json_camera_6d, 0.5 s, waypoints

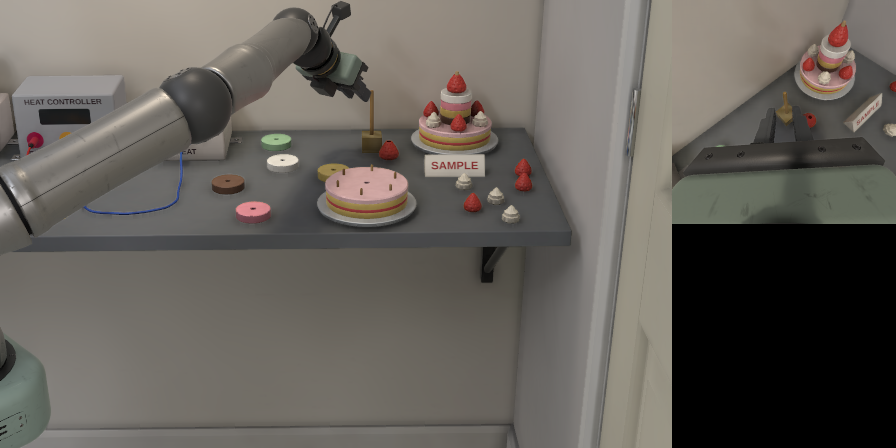R 37 -233 1903, 47 33 82, 80 25 -55, 23. Camera 733, -1 -90 -43
{"arm": {"position": [0.037, -0.233, 1.903], "rotation": [0.386, -0.910, 0.150, 0.796, 0.246, -0.552], "gripper": 0.023}}

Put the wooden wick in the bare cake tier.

{"arm": {"position": [0.063, -0.230, 1.937], "rotation": [0.377, -0.918, 0.125, 0.795, 0.251, -0.553], "gripper": 0.023}}
